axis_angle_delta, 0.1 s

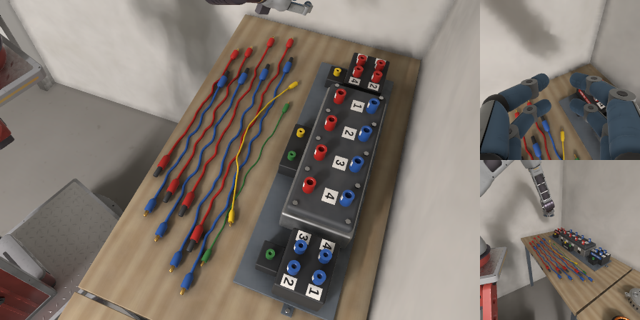R 729 -439 319, 87 -16 -46, -18 -98 1, 24, tips 18 -20 147, 18 20 147, -18 20 147, -18 -20 147. Base. Camera 30 -827 852, 41 34 -85, 64 -77 1

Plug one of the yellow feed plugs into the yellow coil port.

position: 0.0 0.0 -0.1; rotation: -0.55 0.72 0.42 0.1; gripper: 2.4; thumb: 0.0 0.0 0.0; index: 0.0 0.0 0.0; middle: 0.0 0.0 0.0; ring: 0.0 0.0 0.0
base: 0.0 0.0 0.0
